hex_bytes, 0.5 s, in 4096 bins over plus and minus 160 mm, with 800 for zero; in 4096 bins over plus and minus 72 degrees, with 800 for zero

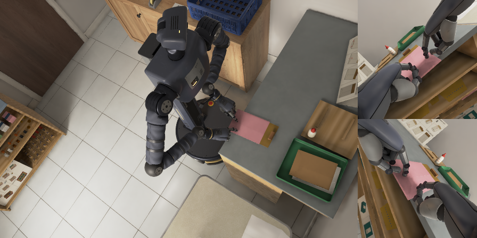R -141 1656 540, 19 98 3, 98 -20 9, 0, tips 33 78 94, 29 110 121, 5 40 64, -10 37 58, -22 38 55. L -111 1656 665, 20 96 -19, -73 27 63, 0, tips 33 -78 95, 28 -105 123, 5 -40 64, -10 -38 59, -22 -38 55. Base. Camera 2454, -23 90 37, 97 25 0

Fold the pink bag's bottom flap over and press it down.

85F8B16857C97ED809FFF80080080080782F7EE8008008008008008008008008006E85A06877D07FC7EEFFF8008008008147667DA800800800800800800800800800800800800
